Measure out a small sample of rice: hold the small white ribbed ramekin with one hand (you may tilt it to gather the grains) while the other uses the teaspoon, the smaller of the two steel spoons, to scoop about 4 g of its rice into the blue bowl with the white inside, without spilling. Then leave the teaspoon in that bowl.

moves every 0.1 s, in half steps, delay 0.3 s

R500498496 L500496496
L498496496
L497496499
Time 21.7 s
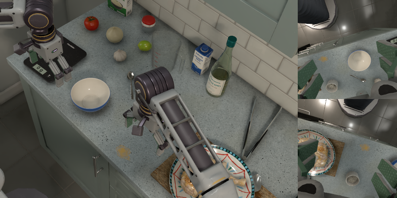C554 R517741391500600500430500571112e557704301 L445731439500600500430500571112e346675418

L495498503
L491496509501500497500
L488496512
L485496514501500497500
L482498518501500497500e490508498
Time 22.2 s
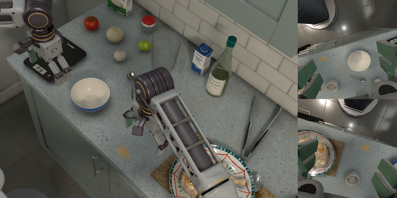C554 R517741391500600500430500571112e557704301 L444731440500600500430500571112e345676418

L480498523501500497500e487510497
L478500524500500496500e487518500
L475502526500500496500e483524502
L473504527500500496500e483526502
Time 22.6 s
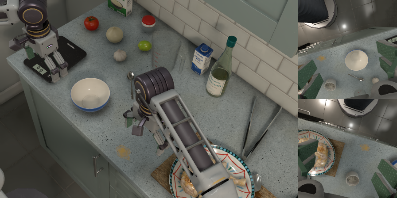C554 R517741391500600500430500571112e557704301 L441731444502600500430502571112e342679418

L472508529500502496500e483528502
L472512529500502496500e486532503
L472512529500502496500e487536504
L474516528500504496500e487540504
